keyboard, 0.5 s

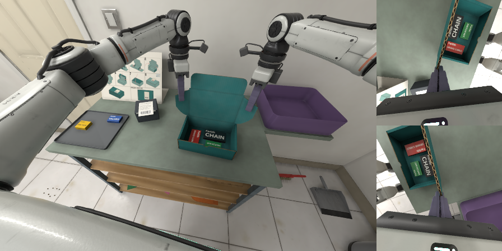R 252 326 404, 0 100 -3, 60 2 80, 2. L -31 326 475, 0 100 -3, 17 -2 -99, 2. Base. Head 14 47. Camera 512, 0 73 68, 100 0 0

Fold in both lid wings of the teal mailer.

R> a10 s11 i2 e21 x2 L> d4 s16 i2 q20 x1
